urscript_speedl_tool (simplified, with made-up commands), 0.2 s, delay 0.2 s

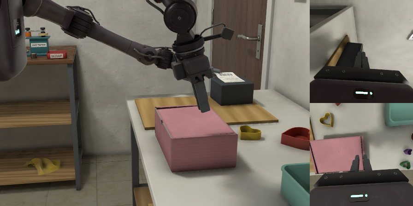R 108 272 860, 26 97 4, 16 0 -99, 12. L 229 333 1453, 94 20 -29, 18 -98 -10, 0. Base. Camera 429, 0 30 96, 100 1 0

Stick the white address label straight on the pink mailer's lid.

right: speedl(in_tool([0.002, 0.000, 0.001, 0.00, 0.00, 0.00]), a=5)
right: rq_move(226)
left: speedl(in_tool([0.014, 0.125, -0.035, 0.00, 0.00, 0.00]), a=5)
left: rq_move(255)
set_base([0.000, 0.000, 0.00])
